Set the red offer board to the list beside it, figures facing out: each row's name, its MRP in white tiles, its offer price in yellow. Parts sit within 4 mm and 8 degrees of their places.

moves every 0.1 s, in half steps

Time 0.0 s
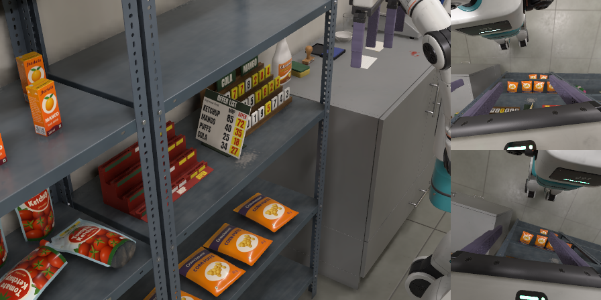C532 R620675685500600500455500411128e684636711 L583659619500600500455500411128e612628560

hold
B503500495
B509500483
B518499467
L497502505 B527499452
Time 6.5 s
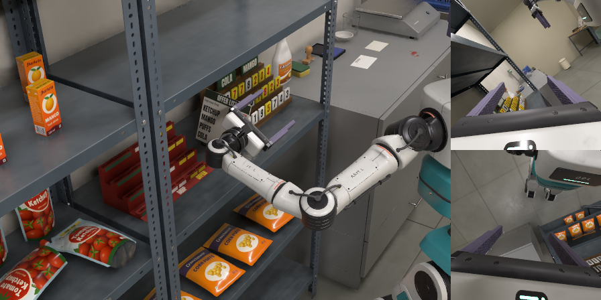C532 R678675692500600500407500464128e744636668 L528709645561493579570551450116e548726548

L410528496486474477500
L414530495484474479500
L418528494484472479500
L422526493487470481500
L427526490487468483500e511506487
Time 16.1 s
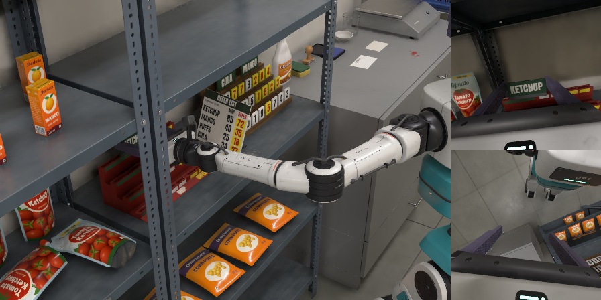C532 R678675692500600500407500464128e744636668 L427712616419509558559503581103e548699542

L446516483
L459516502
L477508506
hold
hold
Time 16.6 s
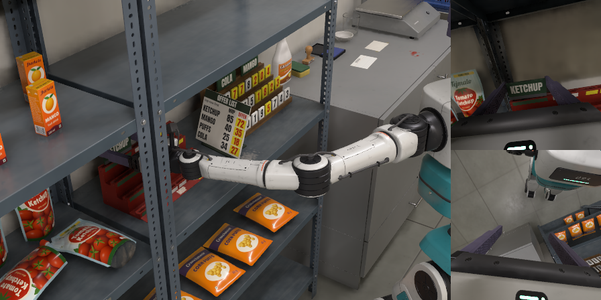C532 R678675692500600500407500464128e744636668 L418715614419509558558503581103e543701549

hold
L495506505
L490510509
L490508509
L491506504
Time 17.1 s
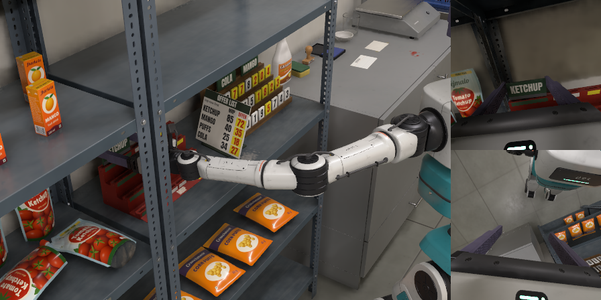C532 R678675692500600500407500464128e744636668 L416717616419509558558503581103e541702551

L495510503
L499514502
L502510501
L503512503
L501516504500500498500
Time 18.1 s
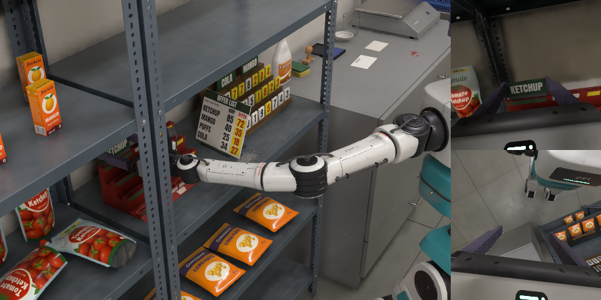C532 R679675692500600500407500464128e744636668 L416718616419506558558500581103e541705552

L498518499
L498510499
L498504499
L498498499
L498496499
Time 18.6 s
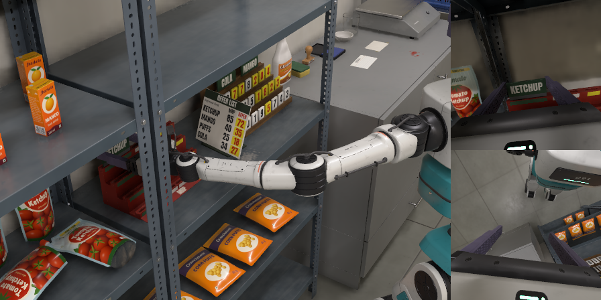C532 R678675692500600500407500464128e744636668 L416718616419509558558500581103e541703552

hold
hold
hold
hold
L500496500499500502500
L498496500495498505500
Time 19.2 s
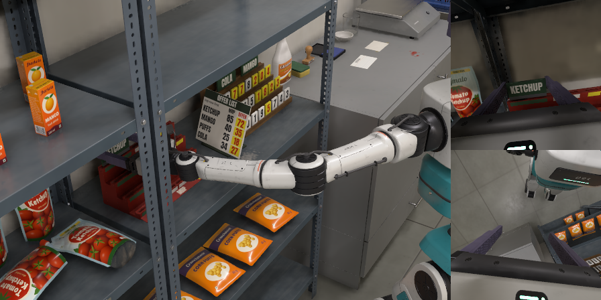C532 R678675692500600500407500464128e744636668 L416717616419509558558501581103e541703552

L498500500
L500504500
L500508500
L500508498
L500506500
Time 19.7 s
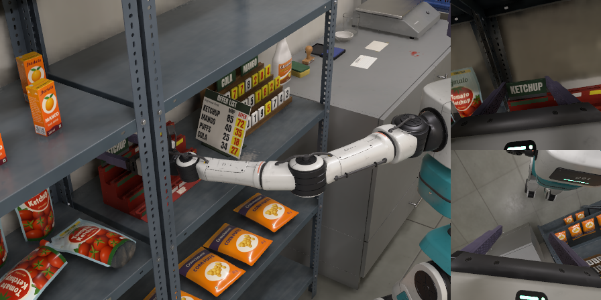C532 R678675692500600500407500464128e744636668 L416718616418508557558503582103e541704552

hold
hold
hold
L502502501
L505502503
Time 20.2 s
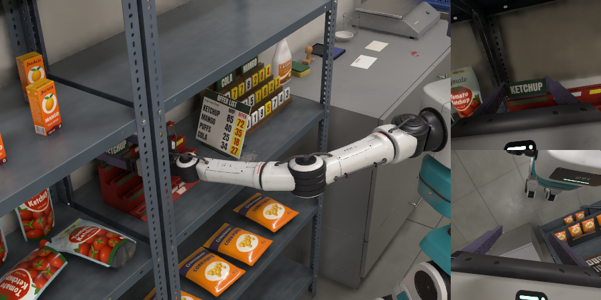C532 R678675692500600500407500464128e744636668 L416719617418508557558503582103e541704552

L505502503501500498500
L502504501503502497500
L502506500503500495500
L502508500503500495500
L501510498
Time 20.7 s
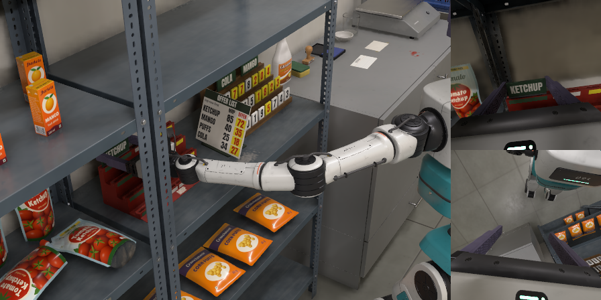C532 R678675692500600500407500464128e744636668 L416720617419508558558500581103e541704553

L501508498
hold
hold
hold
L501502498500500500513
hold
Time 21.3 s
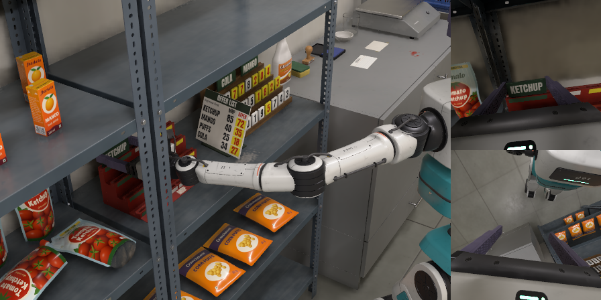C532 R678675692500600500407500464128e744636668 L416721617419508558558500581103e541705553

hold
hold
hold
hold
L507500496
L522500488
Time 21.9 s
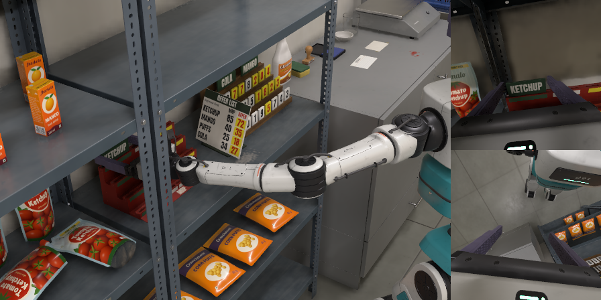C532 R678675692500600500407500464128e744636668 L416721616419509558558500581116e541705552

L533496492
L537490509
L544484534
L555478554
L564474566
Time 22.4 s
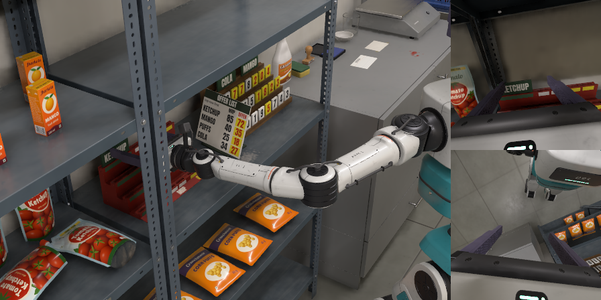C532 R678675692500600500407500464128e743636668 L428718621419509558558500581116e547705543

L568472572
L568472574e503512497
L568472574
L569472575
L569472575
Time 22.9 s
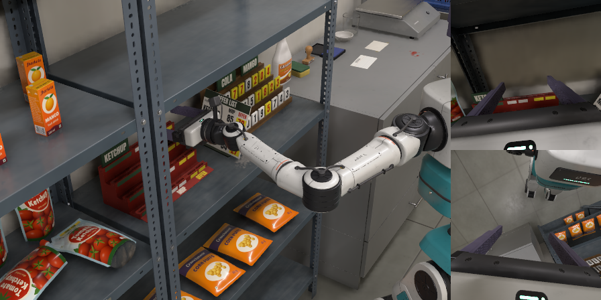C532 R678675692500600500407500464128e744636668 L447710641419509558558500582116e547707543

L569472575
L569474575
L567478576
L567482578e472498546
L566486580
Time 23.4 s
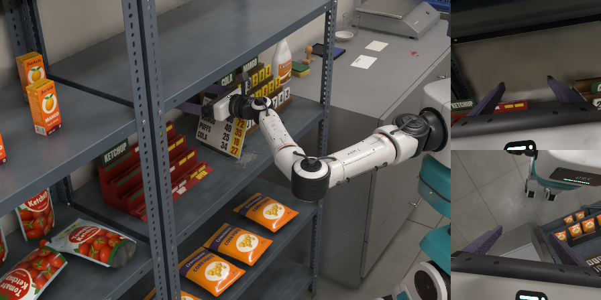C532 R678675692500600500407500464128e744636668 L465704660419509558558500582116e541705551

L562490583
L561496586
L561498586
L560500584
L561502586
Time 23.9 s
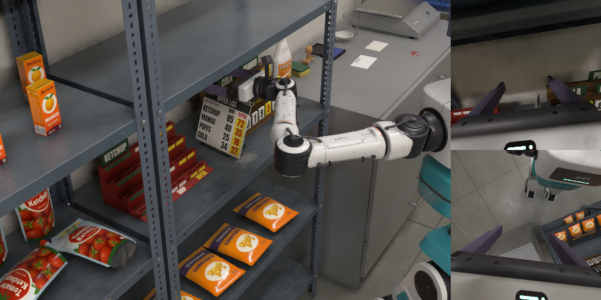C532 R678675692500600500407500464128e743636668 L484702686419508558558500581116e533700572

L559506586
L557510587
L555516587e499484601
L553522586e507482599
L553528586e512496598
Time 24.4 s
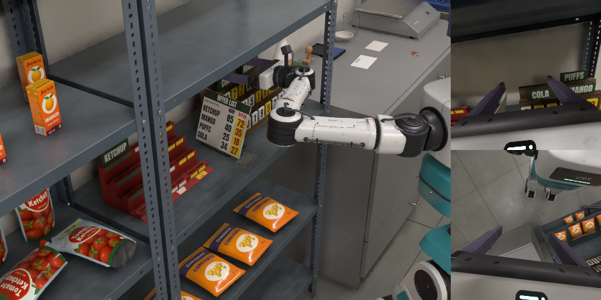C532 R678675692500600500407500464128e744636668 L500705710419508558558500582116e532696599

L551532586e518506595
L548536585e526504596
L548538585
L548536585
L546536583
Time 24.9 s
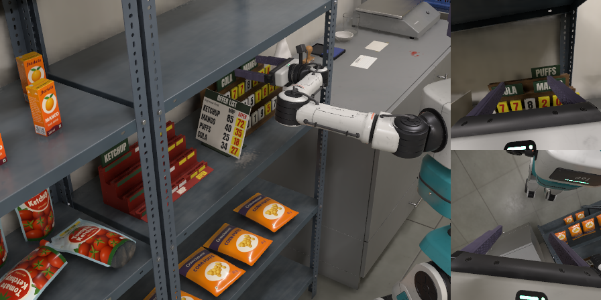C532 R678675692500600500407500464128e743636668 L513715734419508558558500582116e540698626

L539532573
L527526559
L507516546
L483508537
L472504530
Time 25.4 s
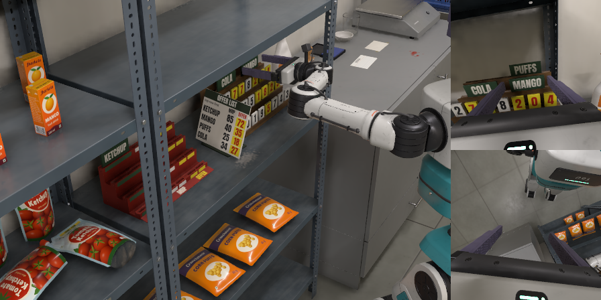C532 R678675692500600500407500464128e743636668 L518721749419508558558500582116e550702640

L474502521
L480500511
hold
hold
hold
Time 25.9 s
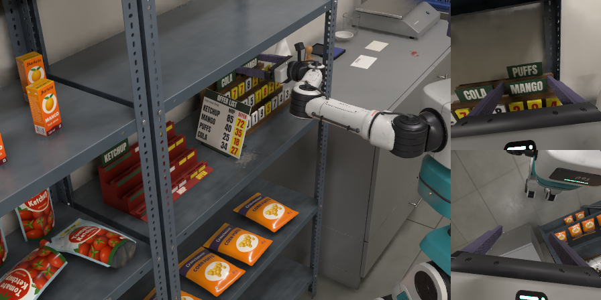C532 R678675692500600500407500464128e743636668 L514721752419508558558500581116e551703641

hold
L500498500500500500474
hold
L500500500
hold
hold
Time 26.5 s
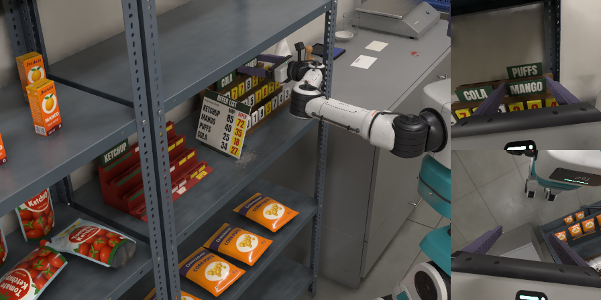C532 R678675692500600500407500464128e743636668 L514721752419508558558500581103e551703641

hold
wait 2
L500490500
L500472500
L505460497
L515466488
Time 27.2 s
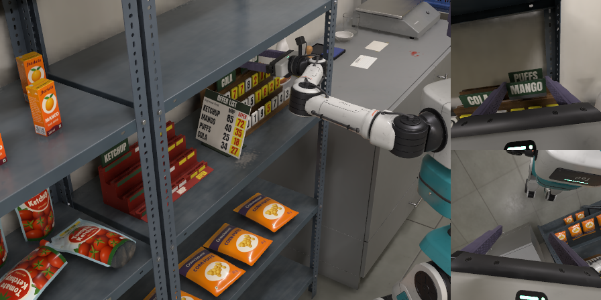C532 R678675692500600500407500464128e743636668 L515715752419509558558500581103e550700641

L518474475
L515482461e478482470
L504482441
L489480422
L479480408498500500500
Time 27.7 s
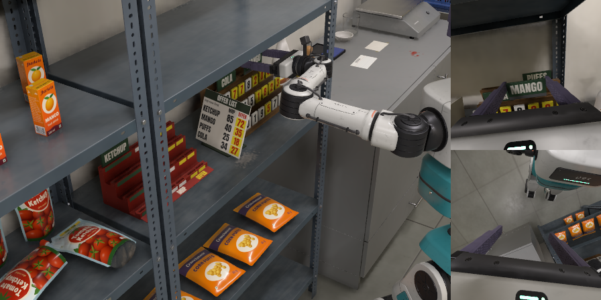C532 R678675692500600500407500464128e744636668 L516710736419509558559500581103e542696630

L475478403
L475478401
L474478399
L473478400
L471480400
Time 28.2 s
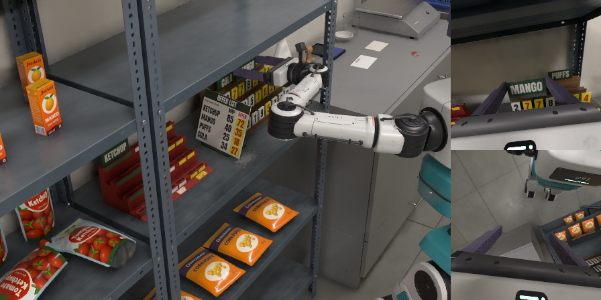C532 R678675692500600500407500464128e744636668 L509704709419509559559500581103e532696603

L467482401
L461486403
L453490405
L448492408498498500500
L444494411
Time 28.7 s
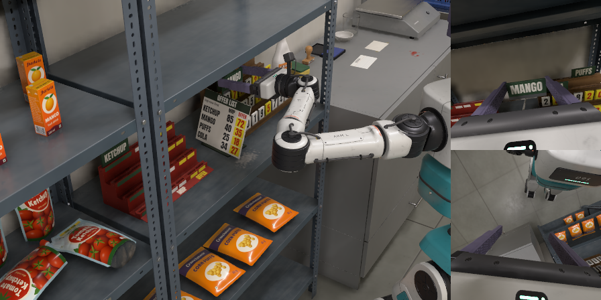C532 R678675692500600500407500464128e744636668 L498701685419509558558501581103e533700573

L443498413
L439502414500500502500e541528403
L437504415e544534413
L437508415e546530422
L436512417
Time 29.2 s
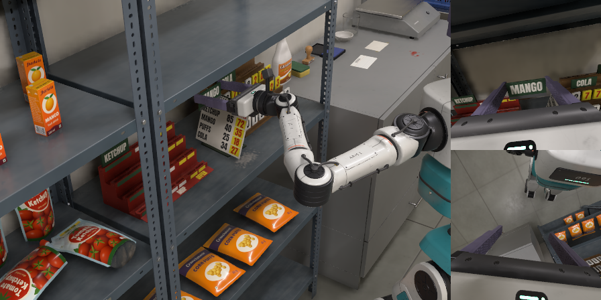C532 R678675692500600500407500464128e744636668 L479702658419508558558502581103e544707548

L434518420
L433520422
L431524425498498500500e534510463
L431528425
L432530426
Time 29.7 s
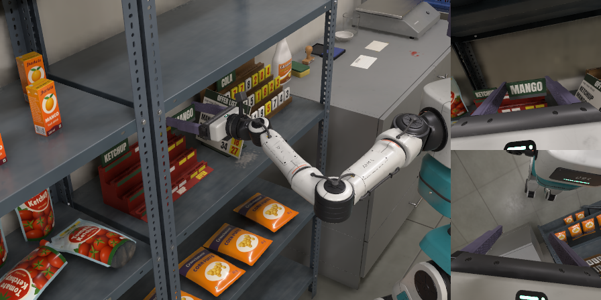C532 R678675692500600500407500464128e744636668 L460708637419509558558502581103e554709535

L432532426500500500500
L432532426
L431530425
L434530426
L434532428
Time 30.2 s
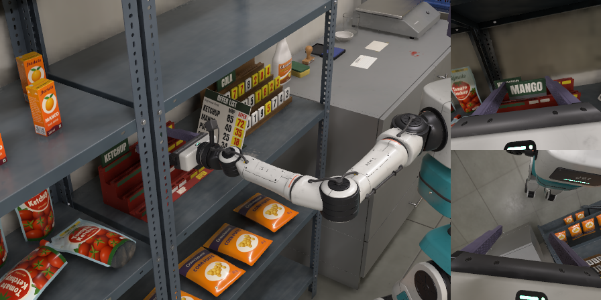C532 R678675692500600500407500464128e744636668 L441717617419509558558502581103e556707533

L436528436498498500500
L442524449
L451522471
L459518494
L472512505
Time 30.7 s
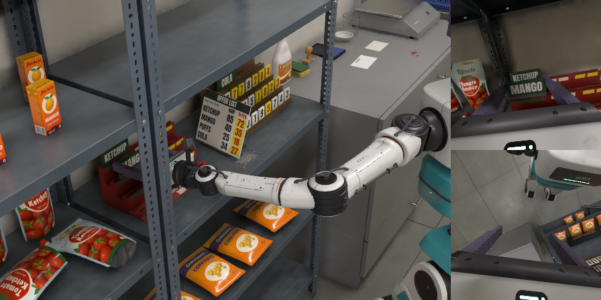C532 R678675692500600500407500464128e744636668 L427723608419509558558503581103e551707538

L489506505
L498502500500500500500
hold
hold
L493504506500502500500
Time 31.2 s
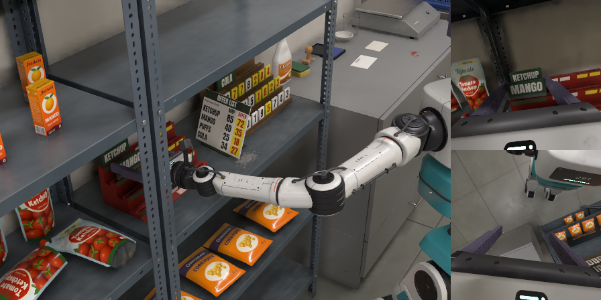C532 R678675692500600500407500464128e744636668 L426724608419509558558503581103e550708540

L486508510500504502500
L486508510e487498516
L491506506e490494511
L497508503e497504505
L499512502e497510505
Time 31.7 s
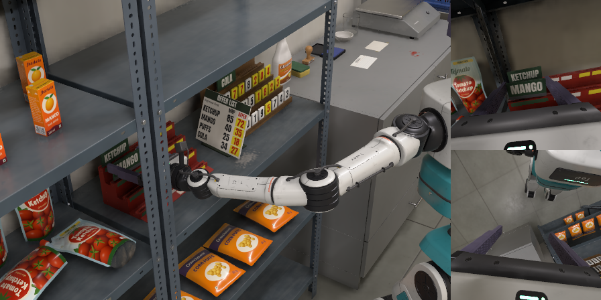C532 R678675692500600500407500464128e743636668 L424726610420508559559503580103e547708543

L500512502e499510502
L503506503500500498500
L503506503503502497500
L502510501505502497500
L500510498503502497500
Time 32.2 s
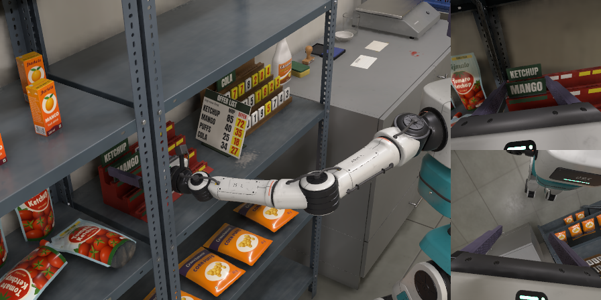C532 R678675692500600500407500464128e744636668 L424729611419508559559501581103e547710544

L500510498501502498500
hold
hold
hold
L500502500500502500513
hold
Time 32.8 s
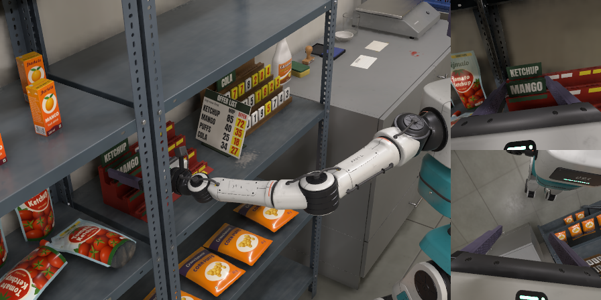C532 R678675692500600500407500464128e744636668 L424729611419508559559500581103e547711544

hold
hold
hold
hold
L509500496
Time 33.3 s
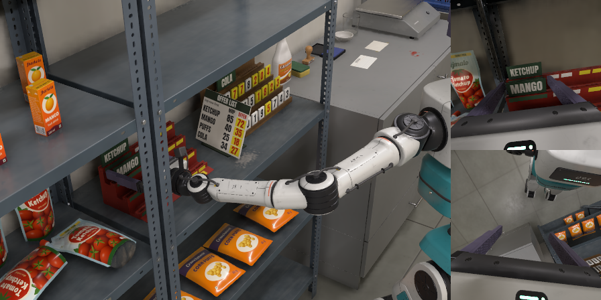C532 R678675692500600500407500464128e744636668 L424730610420508559560500580116e547710544

L523500486
L532494490
L532486511
L536478538
L544470561
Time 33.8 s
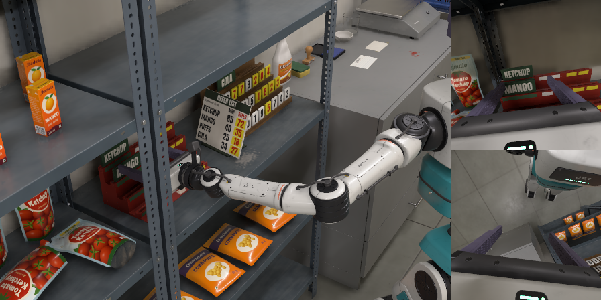C532 R678675692500600500407500464128e744636668 L433726614420508559559500580116e552711538

L552462574
L555460579
L556458581
L556460581
L556460583e484506518
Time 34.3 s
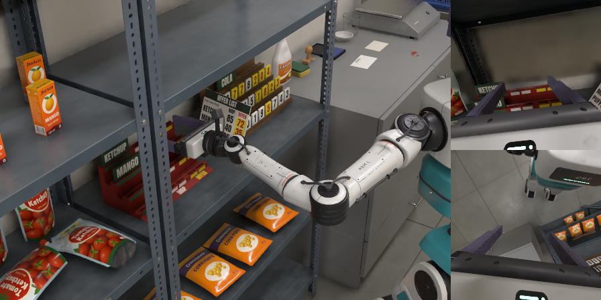C532 R678675692500600500407500464128e744636668 L449715636420508559559500581116e552714538

L556458583500500500500e478504526
L556462581e473494532
L558464582e470488536
L558466584
L558472584
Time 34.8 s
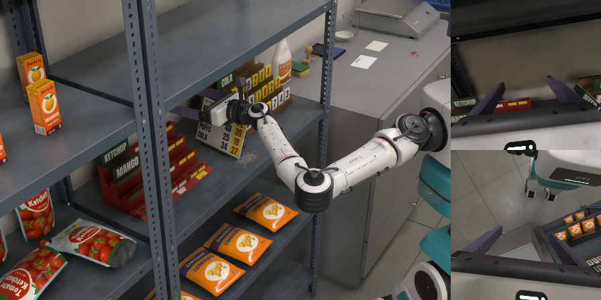C532 R678675692500600500407500464128e744636668 L465704659420508559559500581116e544712548

L559480586
L561486586
L561492586
L561496588
L561500588
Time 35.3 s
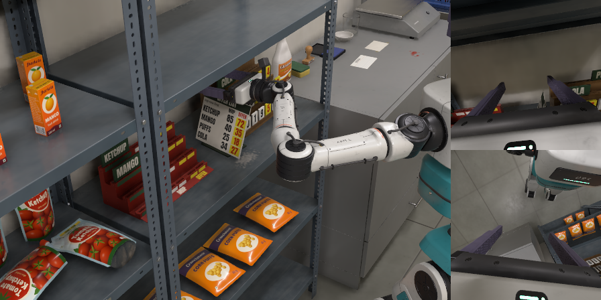C532 R678675692500600500407500464128e744636668 L482702683420508559559500581116e535702566

L561502588
L557504589e486458600
L554504592e494456605
L551506594500500500500
L545514596
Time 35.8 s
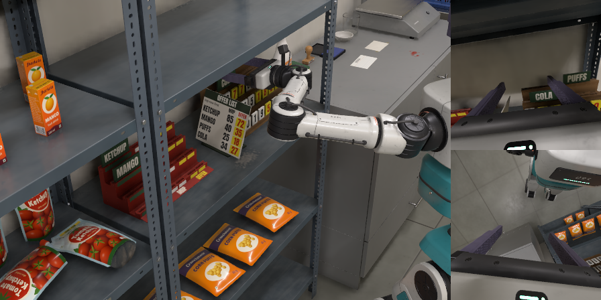C532 R678675692500600500407500464128e744636668 L497703708419508558559500581116e532691594

L541518597
L537520598
L535520598500500498500
L533522599e540498601
L533522597e547500597
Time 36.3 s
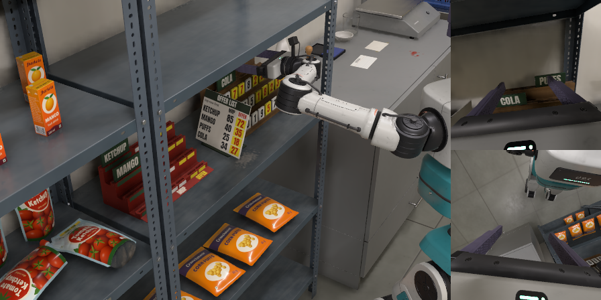C532 R678675692500600500407500464128e744636668 L507709736419509558558499581116e540689623

L532520595
L525518582
L513514567
L492508551
L471502538
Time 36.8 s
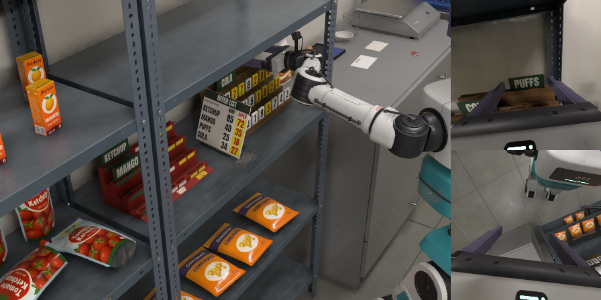C532 R678675692500600500407500464128e743636668 L510713755419509558558499581116e552692643

L462500528
L468500520
L479500514
hold
hold
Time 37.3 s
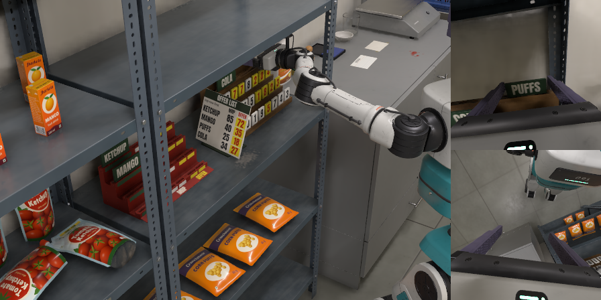C532 R678675692500600500407500464128e743636668 L505713760419509558558499581116e556695646

hold
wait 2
L500498500500500500474
hold
L500500500
hold
